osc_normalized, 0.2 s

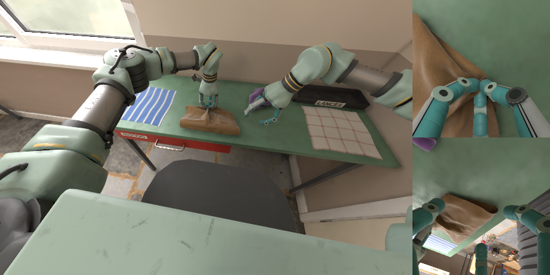R 507 -113 839, 0 43 -90, -100 -1 0, 80, tips 0 -62 147, 36 21 147, -36 21 146. L 615 88 756, 3 1 -100, 100 0 3, 2, tips 0 6 148, 9 -6 147, -8 -6 147. Base. Head 10 56. Camera 96 11 1243, 55 10 -83, 17 -99 0

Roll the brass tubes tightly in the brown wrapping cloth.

[0.000, 0.000, 0.000, 0.000, 0.000, 0.000, -0.13, 0.000, 0.000, 0.000, 0.000, 0.000, 0.000, 0.000, 0.000, 0.000, -0.003, 0.000, 0.011, 0.000, 0.000, 0.000, 0.37, 0.000, 0.000, 0.000, 0.000, 0.000, 0.000, 0.000, 0.000, 0.000, 0.000, 0.000, 0.000, 0.000, 0.000]
